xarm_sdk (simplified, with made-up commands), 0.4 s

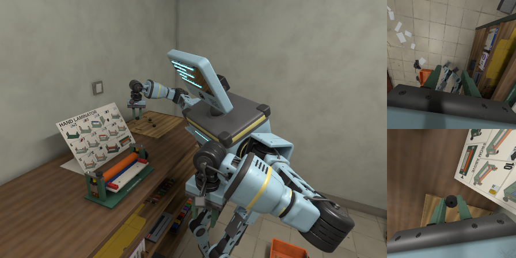R 288 -611 181, 0 -2 -100, 92 -39 1, 27. L 379 338 220, 0 0 -100, 51 -86 0, 48. Base. Camera 672 726 719, -48 -78 -41, -86 50 5
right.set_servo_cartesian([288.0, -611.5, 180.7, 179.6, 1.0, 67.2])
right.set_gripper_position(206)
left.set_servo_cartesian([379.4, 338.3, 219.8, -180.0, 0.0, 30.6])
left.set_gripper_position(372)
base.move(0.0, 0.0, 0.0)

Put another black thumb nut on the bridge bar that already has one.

right.set_servo_cartesian([341.2, -499.4, 188.9, 179.9, 0.1, 67.2])
right.set_gripper_position(0)
left.set_servo_cartesian([379.7, 337.8, 220.6, -180.1, 0.0, 30.6])
